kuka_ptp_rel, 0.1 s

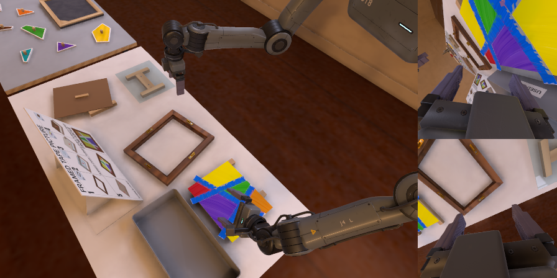R joints 21 4 10 79 1 -101 -12, 544 -344 240, 0 0 -100, 0 -100 0, 94. L joints 41 30 -84 47 -20 37 -100, 522 139 107, 24 -81 -53, 50 57 -65, 94. Torso joints 634. Base. Camera 743 437 960, -25 -54 -80, -93 36 4

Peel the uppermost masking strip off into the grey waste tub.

L: PTP_REL {A1 0.87, A2 0.92, A3 -1.65, A4 -0.41, A5 -0.17, A6 2.46, A7 -1.92}
